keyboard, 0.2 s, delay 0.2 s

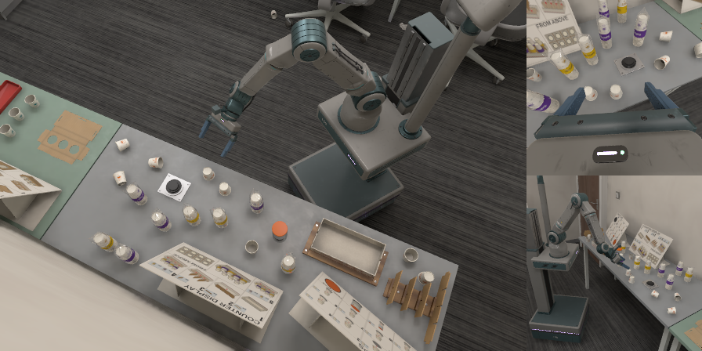R -241 1265 694, -53 63 -57, -73 1 68, 110. Base. Camera 1443, -4 91 41, 100 4 0

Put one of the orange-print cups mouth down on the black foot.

> a4 f31 s8 e4 x43
